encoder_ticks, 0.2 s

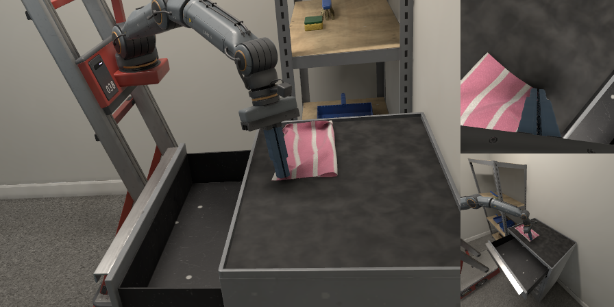R joints 51 65 40 -2 60 7, 581 -689 979, 14 -22 -97, -84 -54 0, 3. Torso joints 691. Camera 712 -1792 1570, -20 88 -43, 98 15 -14
2625,2786,2504,2027,2733,2133,3,691

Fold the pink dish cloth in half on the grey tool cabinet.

2628,2788,2503,2028,2733,2129,12,691
